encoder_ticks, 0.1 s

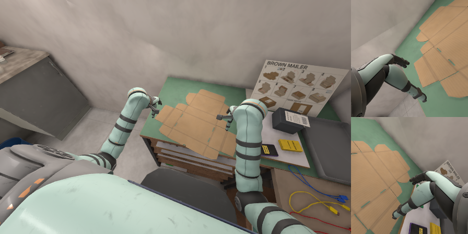R joints 22 -4 -14 115 32 -124 59, 457 -107 187, 0 0 -100, 100 0 0, 81, tips 13 -10 103, 18 89 104, 3 90 105. L joints 10 19 -1 117 47 -105 45, 445 266 134, 0 0 -100, -100 0 0, 81, tips 13 10 103, 18 -89 104, 3 -90 105. Torso joints 357. Base. Head 19 53. Camera 78 20 658, 55 20 -81, 33 -95 -1
2303,2003,1889,3353,2413,641,2724,81,13,-10,103,18,89,104,3,90,105,2165,2262,2032,3374,2583,857,2562,81,13,10,103,18,-89,104,3,-90,105,357,0,0,2048,2264,2649

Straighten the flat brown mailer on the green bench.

2303,2001,1886,3354,2410,639,2726,81,13,-10,103,18,89,104,3,90,105,2163,2264,2034,3375,2586,859,2560,81,13,10,103,18,-89,104,3,-90,105,357,12,-35,2075,2264,2649
